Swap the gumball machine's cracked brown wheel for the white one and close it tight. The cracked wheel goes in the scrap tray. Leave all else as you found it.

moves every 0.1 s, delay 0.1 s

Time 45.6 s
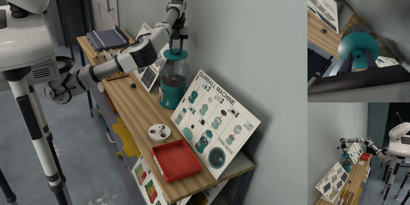C537 R525649551500600500599500484037e488612471

R492478493500498500500
R485478486500498500500
R475491477500498500500
R466509470500497501500
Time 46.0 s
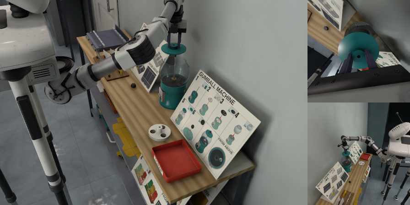C537 R519642545501600500599499487037e486608465

R462522466500497501500
R461527465500497501500e500518451
R462532467500497501500e501525455
R465536469500497501500e499525459
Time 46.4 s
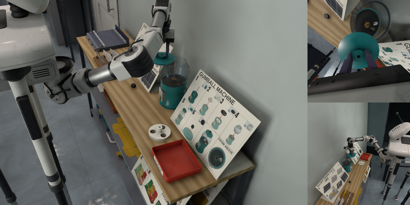C537 R502654530501600500600499492037e485613445

R469542472500497501500e496521464
R473546476500497501500
R478552482500497501500
R484555487500497501500
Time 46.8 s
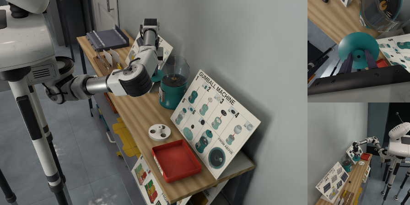C537 R492674521500600500600500496037e484622432

R490557491500496501500
R494557495
R497558498500497500500
R499558500500497500500
